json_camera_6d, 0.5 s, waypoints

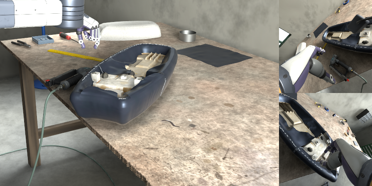R -191 -183 1538, -1 92 38, 100 2 -2, 18, tips 15 24 125, 15 70 125, 6 44 74, -10 40 66, -21 39 59. L -337 -343 1688, -2 92 38, -84 19 -50, 96, tips 15 12 123, 21 -106 124, 4 -106 125, -13 -107 122, -28 -104 102. Base. Camera 677, 2 -92 -38
{"right": {"position": [-0.191, -0.183, 1.538], "rotation": [0.024, -0.382, 0.924, 1.000, 0.022, -0.017], "gripper": 0.018, "thumb": [0.015, 0.024, 0.125], "index": [0.015, 0.070, 0.125], "middle": [0.006, 0.044, 0.074], "ring": [-0.010, 0.040, 0.066], "little": [-0.021, 0.039, 0.059]}, "left": {"position": [-0.337, -0.343, 1.688], "rotation": [0.535, 0.333, -0.776, -0.844, 0.188, -0.502], "gripper": 0.096, "thumb": [0.015, 0.012, 0.123], "index": [0.021, -0.106, 0.124], "middle": [0.004, -0.106, 0.125], "ring": [-0.013, -0.107, 0.122], "little": [-0.028, -0.104, 0.102]}, "base": [0.000, 0.000, 0.000]}

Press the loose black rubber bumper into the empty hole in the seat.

{"right": {"position": [-0.192, -0.183, 1.536], "rotation": [0.024, -0.380, 0.925, 1.000, 0.023, -0.016], "gripper": 0.018, "thumb": [0.015, 0.023, 0.125], "index": [0.016, 0.070, 0.125], "middle": [0.006, 0.044, 0.074], "ring": [-0.010, 0.040, 0.065], "little": [-0.021, 0.039, 0.059]}, "left": {"position": [-0.337, -0.343, 1.688], "rotation": [0.535, 0.333, -0.776, -0.844, 0.188, -0.502], "gripper": 0.096, "thumb": [0.015, 0.012, 0.123], "index": [0.021, -0.106, 0.124], "middle": [0.004, -0.106, 0.125], "ring": [-0.013, -0.107, 0.122], "little": [-0.028, -0.104, 0.102]}, "base": [0.000, 0.000, 0.000]}
